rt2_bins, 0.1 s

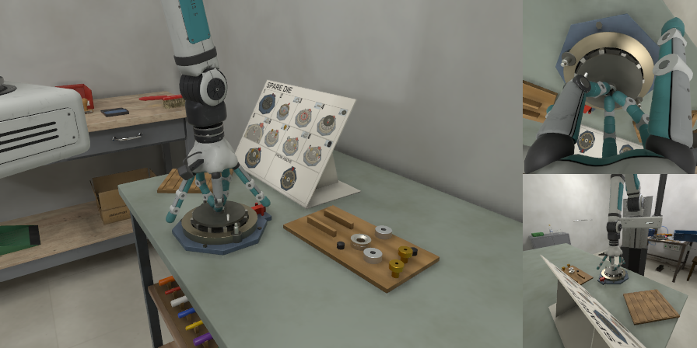R 462 -45 62, 6 0 -100, 68 73 4, 11, tips 0 -13 143, 100 -33 140, 6 11 144, -9 11 145, -99 -32 141. Base. Camera -108 -552 433, 76 53 -37, 56 -83 -3

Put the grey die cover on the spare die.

0 128 128 128 128 128 128 255 128 117 135 133 126 124 134 137 134 122 137 134 126 127 126 128 128 128
